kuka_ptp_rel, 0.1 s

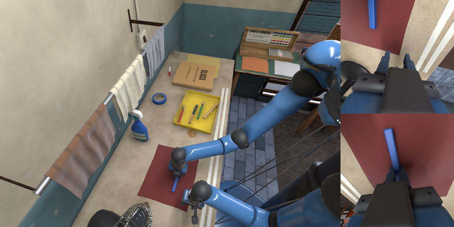R joints -30 26 69 0 -95 -58, 524 41 855, 0 0 -100, 100 -3 0, 15. L joints -5 -4 115 -1 -101 -87, 438 186 896, 17 0 -99, -98 3 -17, 40. Torso joints 736. Base. Camera 449 448 1845, 18 -64 -75, -97 -26 -1

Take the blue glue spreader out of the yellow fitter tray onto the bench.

R: PTP_REL {A1 -0.06, A2 0.00, A3 -0.09, A4 -0.06, A5 0.06, A6 0.06}
R: GRIP(26.9)
